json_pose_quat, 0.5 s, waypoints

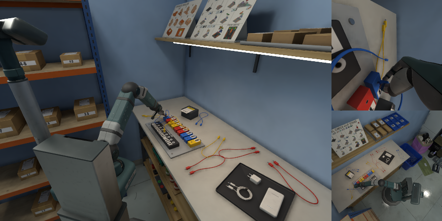R 777 -82 65, 42 -56 -72, 78 63 -3, 1, tips 15 36 123, 17 58 125, 6 45 63. Base. Camera -438 -438 742, 86 25 -45, 26 -96 -3
{"arm": {"position": [0.777, -0.082, 0.065], "rotation": [0.332, 0.394, 0.839, -0.177], "gripper": 0.001, "thumb": [0.015, 0.036, 0.123], "index": [0.017, 0.058, 0.125], "middle": [0.006, 0.045, 0.063]}, "base": [0.000, 0.000, 0.000]}

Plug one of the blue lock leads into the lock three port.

{"arm": {"position": [0.769, -0.081, 0.062], "rotation": [0.330, 0.394, 0.839, -0.177], "thumb": [0.021, 0.051, 0.118], "index": [0.019, 0.042, 0.119]}}
